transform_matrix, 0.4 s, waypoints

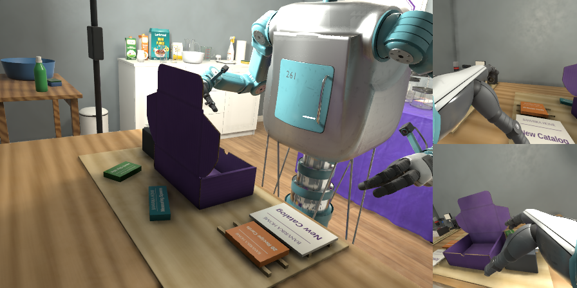R 370 -202 158, 22 85 -48, 96 -11 24, 96, tips 15 -12 123, 21 105 124, 4 106 125. L 378 367 138, 65 -51 -57, -76 -50 -42, 96, tips 16 36 107, 21 -129 108, 4 -130 108. Base. Camera 884 626 383, -55 -76 -34, -83 56 8
right matrix: -0.154 0.963 0.220 0.370 0.518 -0.111 0.848 -0.202 0.842 0.245 -0.482 0.158; gripper: 0.096; thumb: 0.015 -0.012 0.123; index: 0.021 0.105 0.124; middle: 0.004 0.106 0.125
left matrix: 0.066 -0.758 0.648 0.378 -0.702 -0.497 -0.510 0.367 0.709 -0.422 -0.565 0.138; gripper: 0.096; thumb: 0.016 0.036 0.107; index: 0.021 -0.129 0.108; middle: 0.004 -0.130 0.108
base: 0.000 0.000 0.000

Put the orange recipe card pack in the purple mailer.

right matrix: -0.377 0.909 0.178 0.389 0.568 0.075 0.820 -0.180 0.732 0.410 -0.544 0.174; gripper: 0.071; thumb: 0.015 0.005 0.125; index: 0.021 0.091 0.126; middle: 0.004 0.091 0.125
left matrix: 0.027 -0.887 0.462 0.428 -0.785 -0.304 -0.540 0.329 0.619 -0.348 -0.704 0.110; thumb: 0.015 0.022 0.118; index: 0.021 -0.108 0.123; middle: 0.004 -0.109 0.124
